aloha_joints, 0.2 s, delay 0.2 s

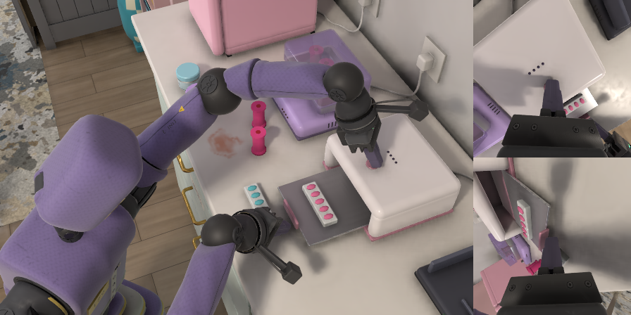R joints 118 0 -84 94 -103 54 -55, 381 206 25, 30 67 -68, -24 -63 -74, 0. L joints -21 135 41 56 121 -80 2, 499 352 104, 41 3 -91, 6 -100 0, 0. Torso joints 110. Camera 569 -296 859, -30 57 -76, 91 41 -5
[-0.370, 2.353, 0.715, 0.972, 2.108, -1.393, 0.037, 0.00, 2.062, 0.001, -1.465, 1.644, -1.805, 0.948, -0.969, 0.00, 0.110]

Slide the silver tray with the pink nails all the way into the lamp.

[-0.387, 2.348, 0.712, 0.974, 2.112, -1.391, 0.034, 0.00, 2.063, -0.022, -1.460, 1.593, -1.787, 0.946, -1.004, 0.00, 0.109]
